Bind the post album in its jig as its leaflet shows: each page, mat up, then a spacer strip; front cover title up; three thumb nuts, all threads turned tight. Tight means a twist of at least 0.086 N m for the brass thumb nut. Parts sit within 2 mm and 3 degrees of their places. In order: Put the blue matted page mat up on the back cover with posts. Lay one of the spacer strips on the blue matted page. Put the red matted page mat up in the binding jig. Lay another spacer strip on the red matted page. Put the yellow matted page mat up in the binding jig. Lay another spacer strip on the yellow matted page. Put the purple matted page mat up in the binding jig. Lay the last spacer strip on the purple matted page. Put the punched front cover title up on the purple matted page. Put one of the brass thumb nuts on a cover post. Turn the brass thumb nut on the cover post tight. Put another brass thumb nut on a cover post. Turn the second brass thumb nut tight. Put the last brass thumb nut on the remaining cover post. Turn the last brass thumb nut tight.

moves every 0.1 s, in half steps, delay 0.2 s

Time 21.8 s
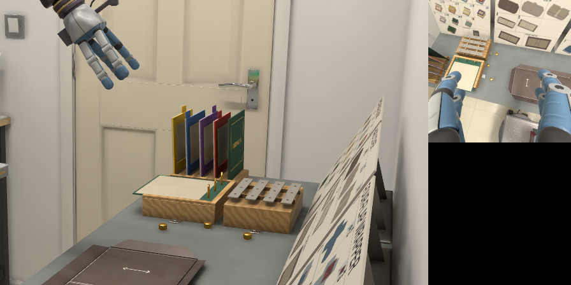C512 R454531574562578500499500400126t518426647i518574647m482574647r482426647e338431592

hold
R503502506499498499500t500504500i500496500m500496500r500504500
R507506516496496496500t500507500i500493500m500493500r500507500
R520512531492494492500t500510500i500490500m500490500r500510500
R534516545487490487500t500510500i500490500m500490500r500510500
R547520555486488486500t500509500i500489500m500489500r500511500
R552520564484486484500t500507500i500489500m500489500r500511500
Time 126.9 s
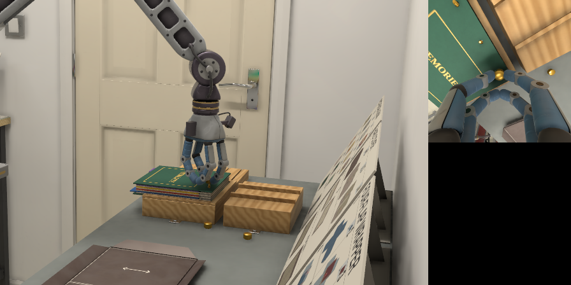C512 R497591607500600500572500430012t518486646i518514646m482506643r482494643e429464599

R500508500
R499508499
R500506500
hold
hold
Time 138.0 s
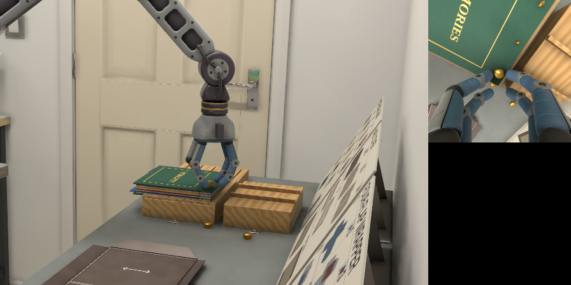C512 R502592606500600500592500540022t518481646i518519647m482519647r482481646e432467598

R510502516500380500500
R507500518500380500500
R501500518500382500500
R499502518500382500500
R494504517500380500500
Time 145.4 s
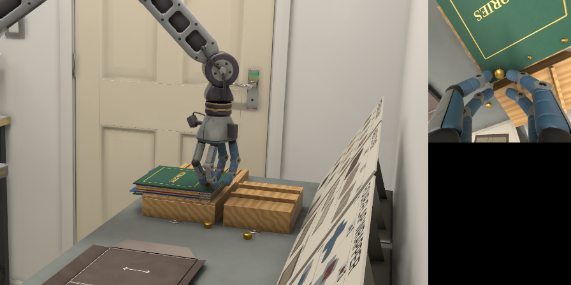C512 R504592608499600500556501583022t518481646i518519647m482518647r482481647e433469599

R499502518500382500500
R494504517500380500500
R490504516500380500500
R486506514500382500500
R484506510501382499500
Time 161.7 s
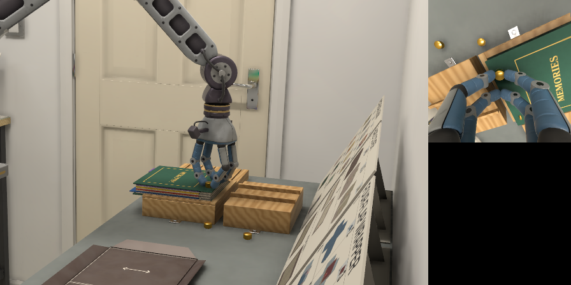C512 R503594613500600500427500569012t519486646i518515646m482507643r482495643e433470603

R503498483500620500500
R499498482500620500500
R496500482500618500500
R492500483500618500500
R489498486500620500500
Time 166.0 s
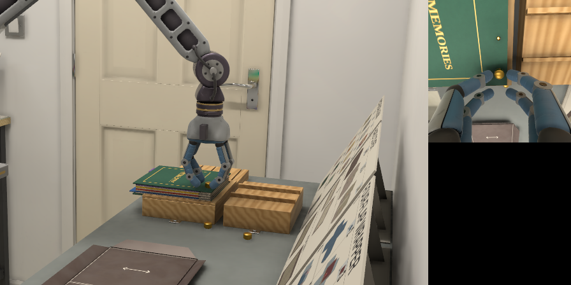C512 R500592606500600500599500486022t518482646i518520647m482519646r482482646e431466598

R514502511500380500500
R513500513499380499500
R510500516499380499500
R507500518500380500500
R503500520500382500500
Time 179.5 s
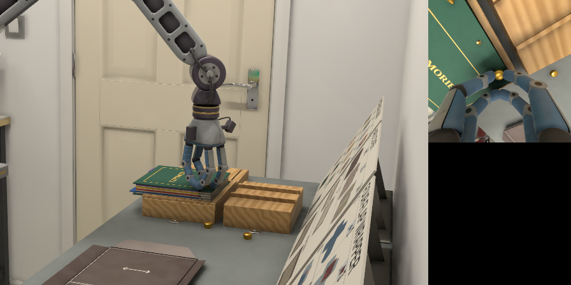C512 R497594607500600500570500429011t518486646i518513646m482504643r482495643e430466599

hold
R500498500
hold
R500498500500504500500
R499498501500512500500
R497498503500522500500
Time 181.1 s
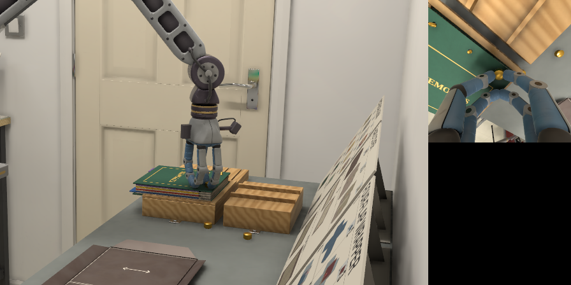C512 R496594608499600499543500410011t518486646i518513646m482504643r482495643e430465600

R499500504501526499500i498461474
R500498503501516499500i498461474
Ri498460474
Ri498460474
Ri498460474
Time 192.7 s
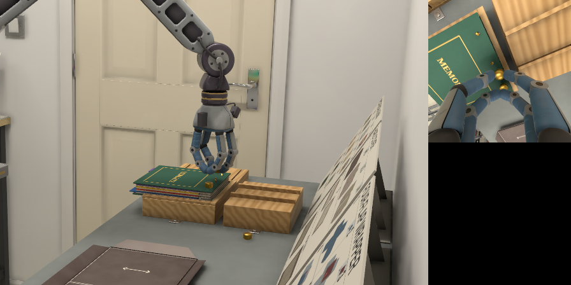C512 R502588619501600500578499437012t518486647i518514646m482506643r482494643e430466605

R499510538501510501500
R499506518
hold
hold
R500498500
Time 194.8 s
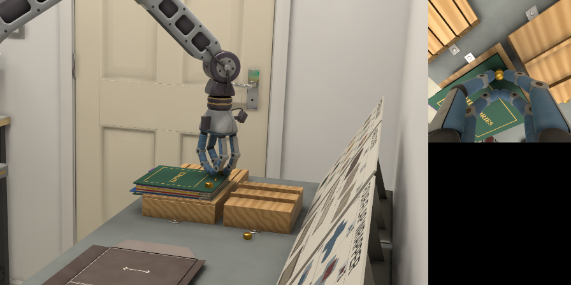C512 R505593636499600500570500428012t518486647i518514646m482506643r482494643e434473614

hold
R496502507500550500500
R491502514500600500500
R493500518500618500500
R499500518499620501500
R501502518499620501500
R504502518500620500500
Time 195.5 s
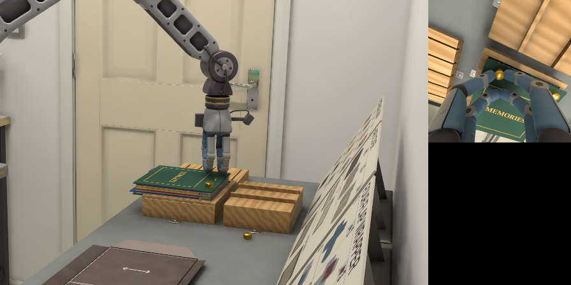C512 R503593639500600500507500400012t518486647i518514646m482506643r482494643e433473615

R510500516500620500500
R513500513500612500500
R508502508500572500500
R503502503500530500500
hold
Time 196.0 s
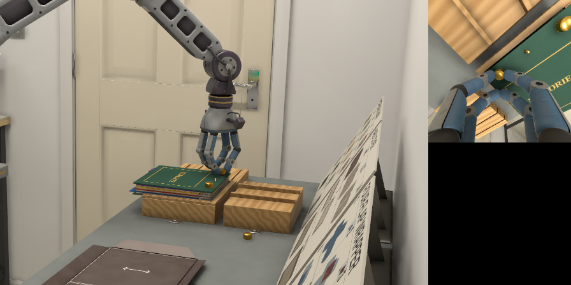C512 R505593643499600500417499445012t518486647i518514646m482506643r482494643e434475618

R500500500
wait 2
Rt500509497i500487496m500495498r500505498
Rt500503499i500496499m500498499r500502499
Rt500499500i500501500m500501500r500499500
R499502499500492500500
R494500494500450500500t500499500m500501500r500499500
R490496490500406500500i500501500m500501500r500499500
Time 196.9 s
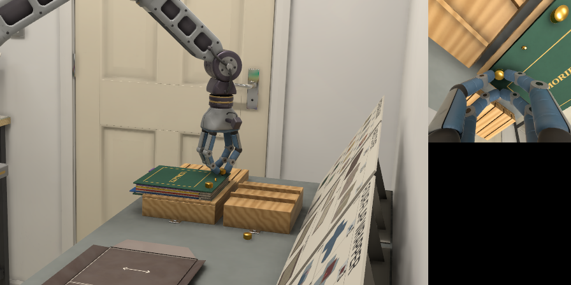C512 R506593643499600500413499450014t518485647i518515647m482507644r482493644e434475618

R489494486500386500500t500497500i500503500m500503500r500497500
R492494483500382500500t500496499i500504499m500504500r500496500
R497492483500380500500i500503499m500503500r500497500
R501494482500380500500t500499500i500501500m500505502r500494502
R504498482500382500500m500506502r500494502
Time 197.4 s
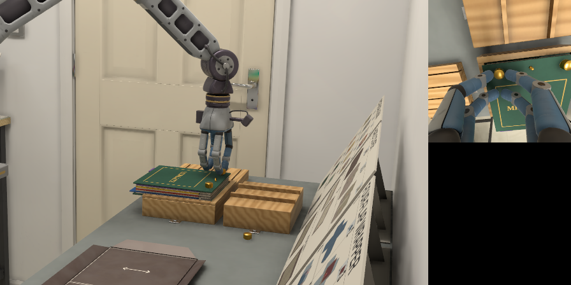C512 R503592640499600500476499403020t518482647i518518647m482510644r482491644e433473616

R509500483500382500500t500501500m500506502r500494502
R511500486501380501500m500505501r500495501
R514500489501380501500m500503501r500497501
R517500492500380500500m500502501r500498501
R518500496500380500500
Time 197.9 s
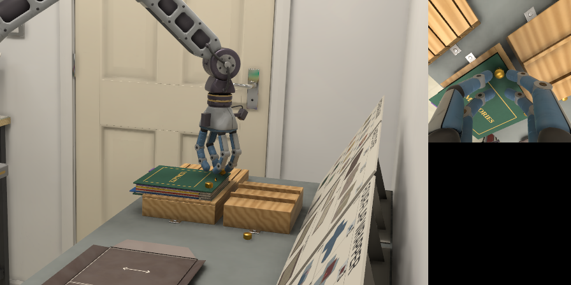C512 R505591636499600500577500436022t518481647i518519647m482517646r482483646e433473614

R518500501500382500500
R518500504501382499500
R516500507501380499500
R514500511500380500500
R513500516500380500500
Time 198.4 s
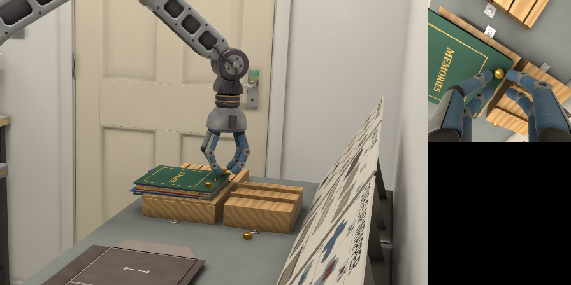C512 R510591635499600500591501541022t518481646i518519647m482519647r482481647e436476614

R508500517500380500500
R503500517500382500500
R500500520500382500500
R496502518500380500500
R491504517500380500500
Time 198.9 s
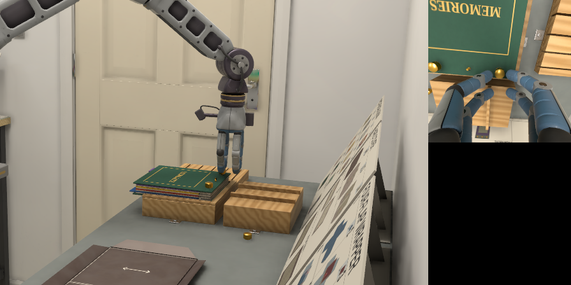C512 R512591639499600500503500600022t518481646i518519647m482519647r482481647e437479616

R489504514500382500500
R486504511501382499500
R483506508501380499500
R484506504500388500500
R490504501500430500500
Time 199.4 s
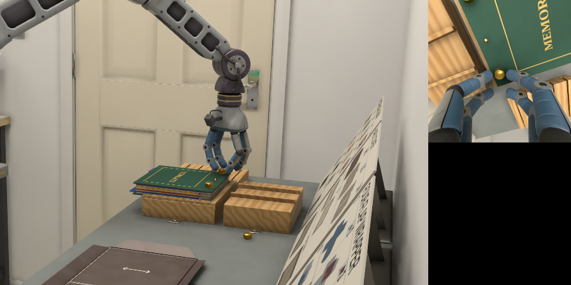C512 R510592643499600500411500547022t518481646i518519647m482519647r482481647e436478618

R496500499500476500500
R500500500
R500500500500500500500
hold
R500500500t500501500i500498500m500498500r500502500
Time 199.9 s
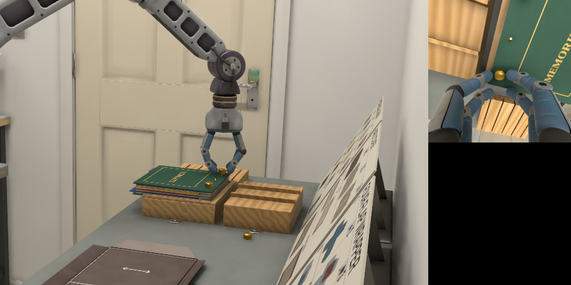C512 R508593644500600500400500495022t518481646i518519647m482519647r482481647e435477618

Rt500505500i500495500m500495500r500505500
Ri500495500r500505500
Rt500505500i500495500m500495500r500505500
Rt500501499i500497499m500497499r500503499
Rt500505497i500491496m500492496r500508496
R501500499500508500500t500509496i500485493m500487494r500513494
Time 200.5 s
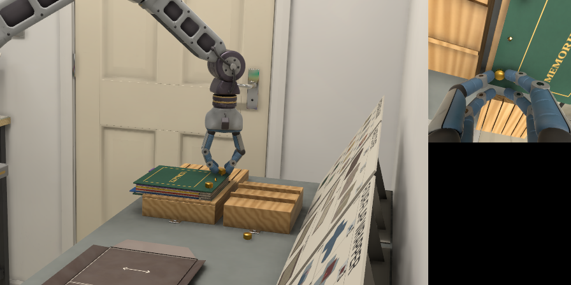C512 R508593644500600500400500495015t518485647i518516647m482515647r482485647e435477618

R508500500500550500500t500511496i500483493m500487494r500513494
R514500497500594500500
R516500493500614500500r500508497
R516500490500620500500
R513500487499620501500
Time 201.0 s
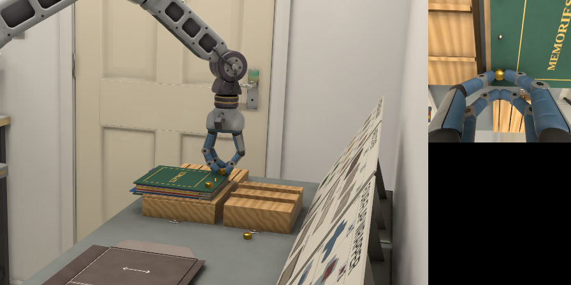C512 R509593643500600500405500530012t518486646i518514646m482506643r482494643e436478618

R510500484500620500500
R506500483500620500500
R500498480500620500500
R497500480500618500500
R493500482500618500500
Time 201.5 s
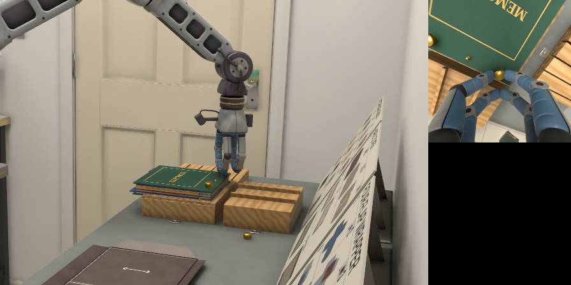C512 R512593640500600500486500599012t518486646i518514646m482506643r482494643e437480616

R489500486500620500500
R486500489500620500500
R484500490500620500500
R483498494500620500500
R482498499500620500500
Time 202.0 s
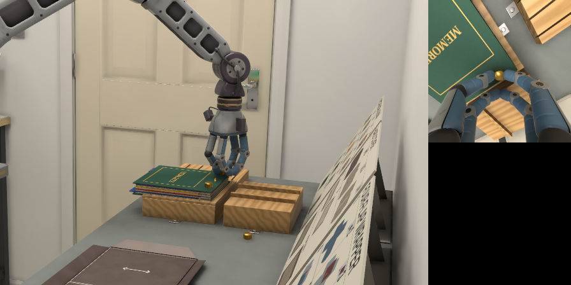C512 R511593636500600500576500565012t518486646i518514646m482506643r482494643e436477614

R482500504501618501500
R482500507501618501500
R484500510500620500500
R489498514499620501500
R491498517499620501500
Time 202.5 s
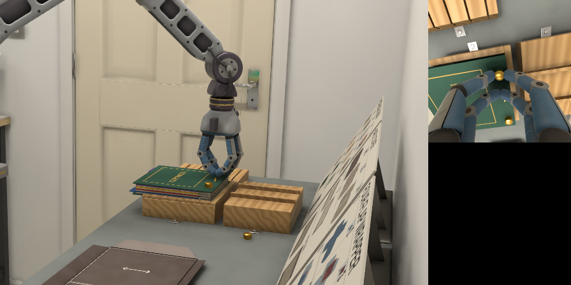C512 R505593635499600500587501450012t518486646i518514646m482506643r482494643e434474614

R493500518500620500500
R499500518500620500500
R503500520500620500500
R506500517500618500500
R510500516500612500500
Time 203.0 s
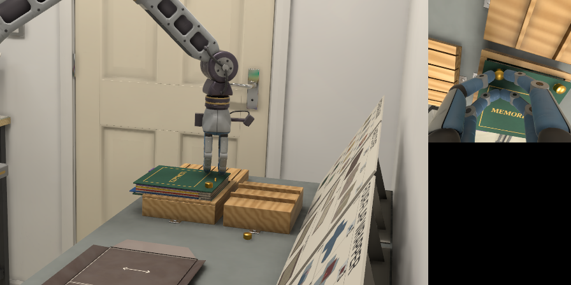C512 R503593640499600500492500400012t518486646i518514646m482506643r482494643e433473616

R511500511500600500500
R508500506500562500500
R501500501500522500500
R500500500
hold
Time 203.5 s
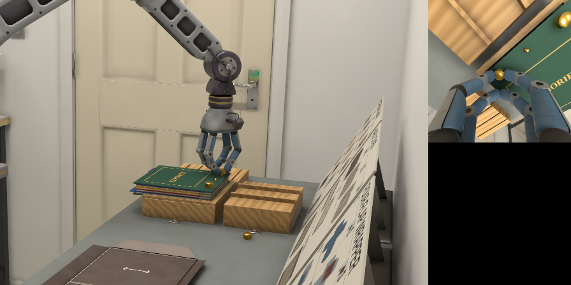C512 R505593643499600500418500443012t518486646i518514646m482506643r482494643e434475618

Rt500508497i500488496m500494498r500506498
Rt500503499i500496499m500498499r500502499
Rt500499500i500501500m500501500r500499500
hold
R499500499500492500500t500499500m500501500r500499500
R494498494500452500500t500499500i500501500r500499500
R490496490500406500500t500497500i500503500m500503500r500497500
R489494486500386500500t500497500
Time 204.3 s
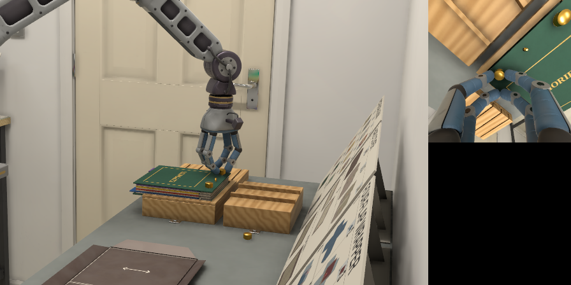C512 R505593643499600500417500444016t518484647i518516647m482508643r482493644e434475618

R492494483500382500500m500503500r500497500
R499494482500380500500m500506502r500493502
R501496482500380500500m500507502r500493502
R506496483500380500500m500507502r500493502
R510498484501380499500
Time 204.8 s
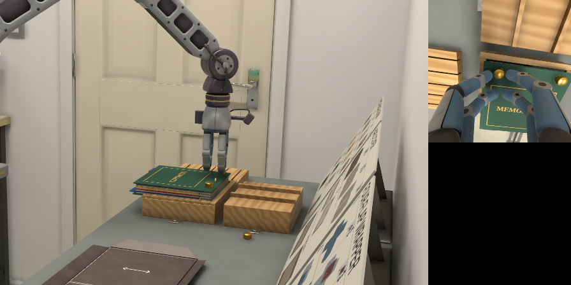C512 R503592639499600500503500400022t518481647i518519647m482511644r482489644e433473616

R511500486500382500500m500503501r500497501
R514502489500382500500
R517502494500380500500m500501501
R517500497500380500500
R518498501500380500500
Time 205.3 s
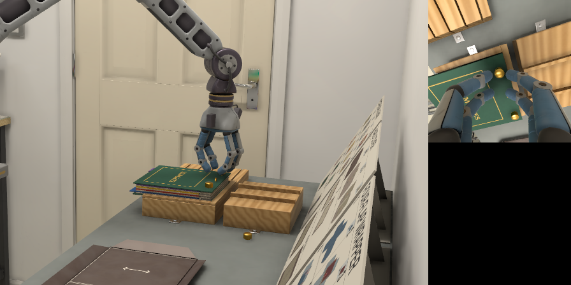C512 R505591635499600499586500449022t518481647i518519647m482518646r482482646e434473614

R518500504500380500500
R516502510500382500500
R513500513500382500500
R510500516500380500500
R508500517500380500500
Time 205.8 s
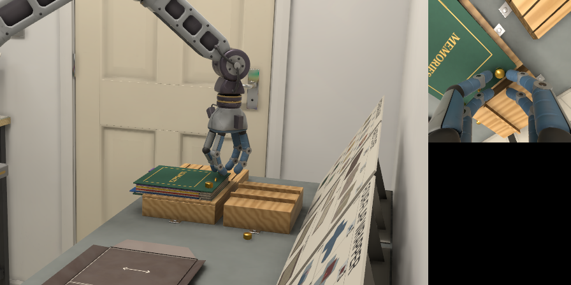C512 R511592636499600499577501564022t518481647i518519647m482519647r482482646e436477614

R504500518501380501500
R499500518501382501500
R494502517501382499500
R491502517501380499500
R489504514500380500500
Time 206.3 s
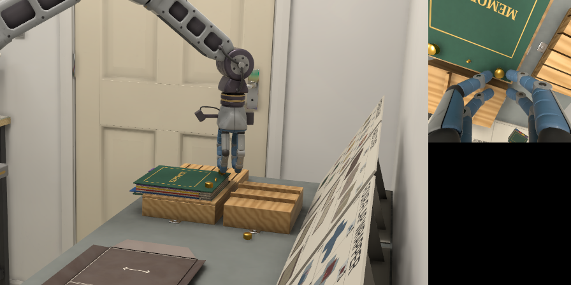C512 R512591640499600500476500597022t518481647i518519647m482519647r482482646e437479616

R486506511500380500500
R483506508500382500500
R483506503501390499500
R489504500500430500500
R496500499500474500500
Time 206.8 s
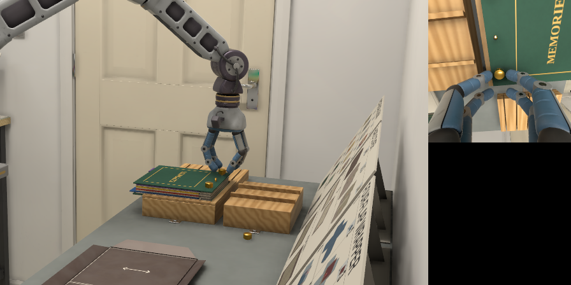C512 R509593644499600500402499521022t518481647i518519647m482519647r482482646e436478618

hold
hold
Rt500502500i500498500m500498500r500501500
Rt500505500i500495500m500495500r500505500
Ri500495500
Rt500505500i500495500m500495500r500505500
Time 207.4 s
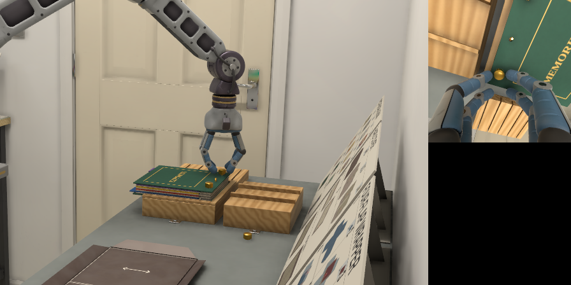C512 R507593644499600500401499490022t518481647i518519647m482519647r482482646e435477618

Rt501502499i500497499m500497499r500502499
R501500499500510500500t501506497i500491496m500492497r500507497
R507500499500550500500t500510495i500485493m500487494r500512494
R514500497500594500500t500511495i500484493m500487494r500513494
R517500494500614500500t500512495i500484493m500490495r500510496
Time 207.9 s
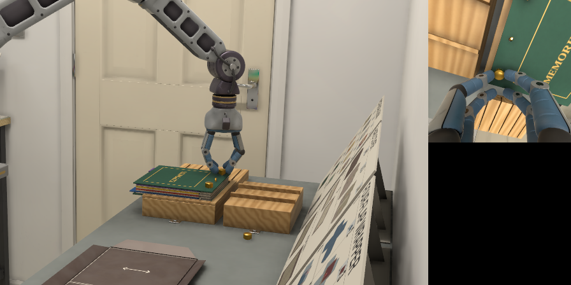C512 R507593644499600500400499493014t519485647i518515647m482512646r482488646e435477618

R516500490499618501500m500493497
R514500486499620501500
R510500484500620500500
R507500482500620500500
R503500480500620500500
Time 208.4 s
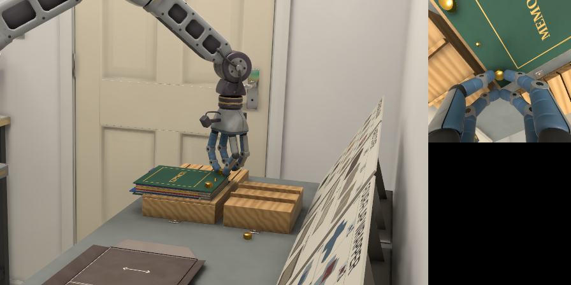C512 R512593642499600500440500580012t518486646i518514646m482506643r482494643e437480617

R499500482500620500500
R494498483500618500500
R490500484499618501500
R487500487499620501500
R484500490500620500500
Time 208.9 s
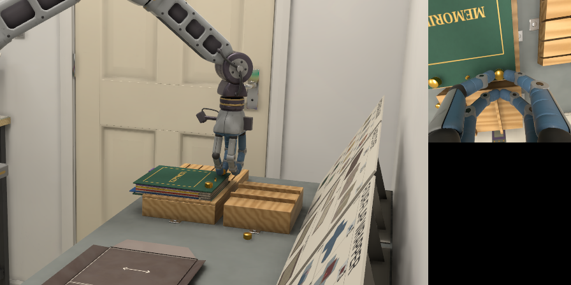C512 R512593637500600500536500593012t518486646i518514646m482506643r482494643e437479615

R482500493500620500500
R482498499500620500500
R482500501500620500500
R483500506500620500500
R484498510500618500500
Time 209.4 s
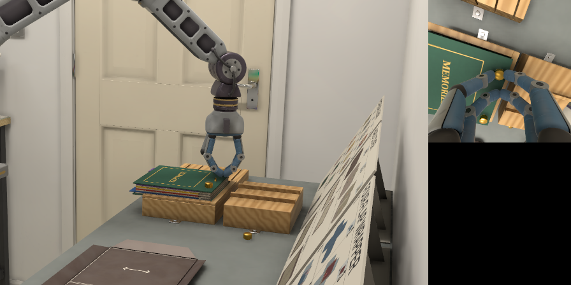C512 R508593635499600500600501497012t518486646i518514646m482506643r482494643e435475614

R486498514500618500500
R490500516500620500500
R494500517500620500500
R499500518500620500500
R503500520500620500500
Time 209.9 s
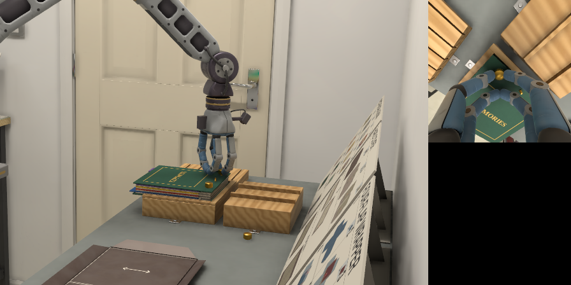C512 R504593637500600500541500409012t518486646i518514646m482506643r482494643e433473615

R507500518500620500500
R510500516500620500500
R511500511500610500500t500511496i501483494
R507500507500570500500i501483494
Ri501484494
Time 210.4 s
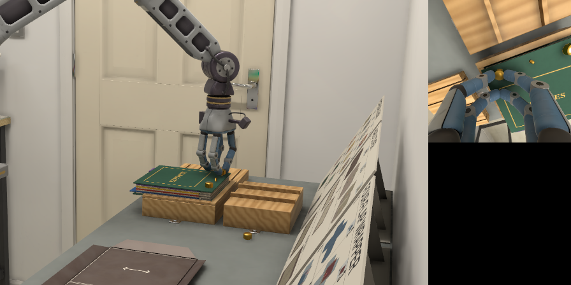C512 R504593642500600500436499423012t518486646i518514646m482506643r482494643e433475618

R500500500500504500500i501484493
Ri501484493
Rt500509497i501488495m500494498r500505498
Rt500503499i500496499m500498499r500502499
Rt500499500i500501500m500501500r500499500
R500500500500498500500
R499500499500490500500t500499500i500501500m500501500r500499500
R494498494500450500500i500501500m500501500r500499500
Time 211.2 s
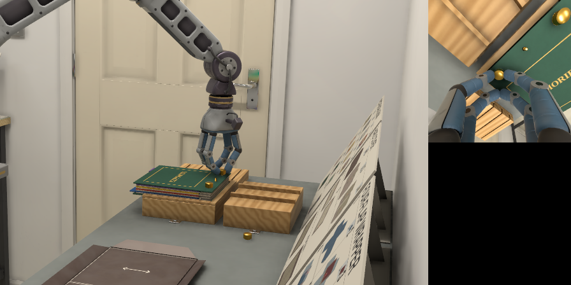C512 R505593643500600500415499447013t518485647i518514647m482507644r482494643e434476618

R490496490500408500500t500497500i500503500m500503500r500497500
R490494484500386500500t500497500i500503500
R494494483500382500500m500503500r500497500
R497494483501382501500m500506502r500494502
R500496483501380501500m500507503r500493503
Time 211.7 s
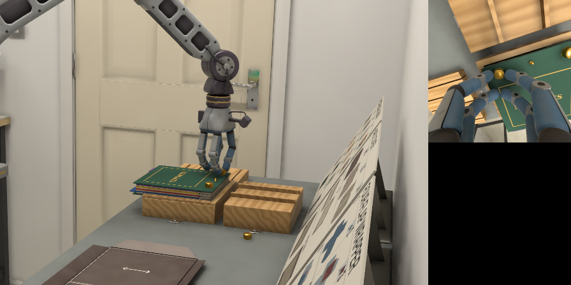C512 R504593641500600499459499409020t518481647i518518647m482510644r482491643e433474617

R504496482500380500500t500501500r500493503
R509498483500380500500m500504502
R514500486500380500500r500497501
R516502490500382500500m500502500r500498500
R516500493500382500500
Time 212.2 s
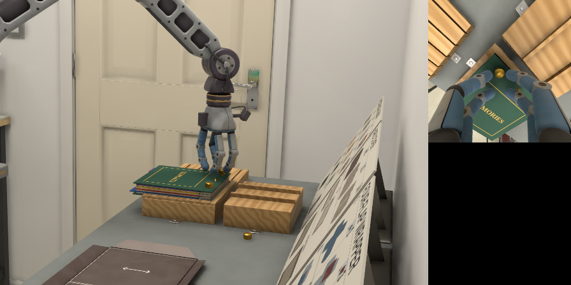C512 R504591636499600500564500423022t518481647i518519647m482517647r482483646e433473614

R518500496501380499500
R518500501500380500500
R518500507500380500500
R517500509500380500500
R514500511500382500500
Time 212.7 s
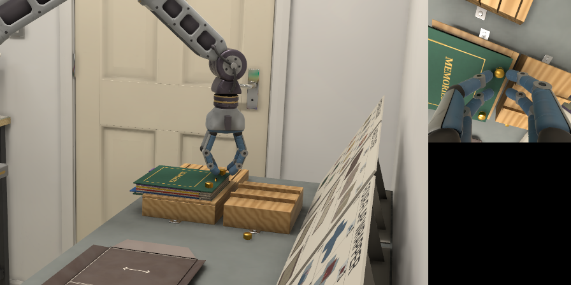C512 R509592635500600500597501524021t518482647i518519647m482519647r482481646e435475614

R510500516500382500500
R507500518500380500500
R503500517500380500500
R499502518500380500500
R496502518500382500500
